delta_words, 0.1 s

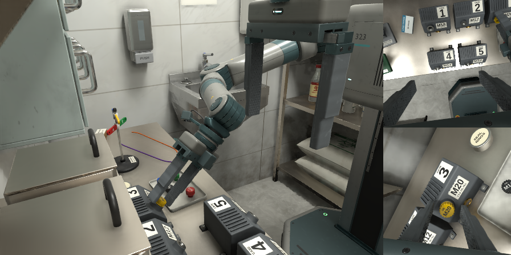R -88 406 524, -64 71 -31, 44 66 61, 54. L 129 153 371, 0 100 0, -43 0 90, 128. Camera 480, -2 39 92, 100 4 0

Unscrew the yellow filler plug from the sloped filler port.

R up 1 cw 1 close 40 L right 0 tipaway 0
